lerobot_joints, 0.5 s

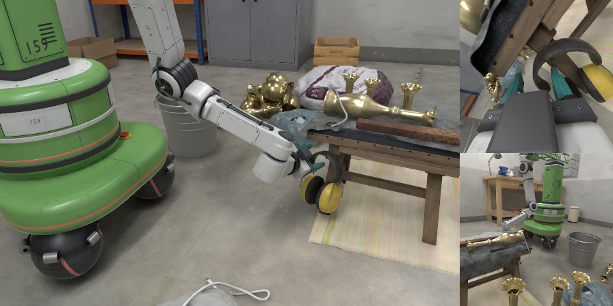R joints 68 -18 -61 76 65 -66 -71, 667 299 202, 35 90 -28, 69 -44 -57, 58. Torso joints 41. Camera 826 -673 739, -37 80 -47, 92 39 -4
{"j1.pos": 67.7, "j2.pos": -18.1, "j3.pos": -61.1, "j4.pos": 75.5, "j5.pos": 64.9, "j6.pos": -65.8, "j7.pos": -71.2, "grip.pos": 62, "t1.pos": 40.6}

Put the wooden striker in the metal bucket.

{"j1.pos": 61.5, "j2.pos": -25.5, "j3.pos": -44.8, "j4.pos": 92.2, "j5.pos": 54.8, "j6.pos": -76.4, "j7.pos": -64.9, "grip.pos": 62, "t1.pos": 39.7}
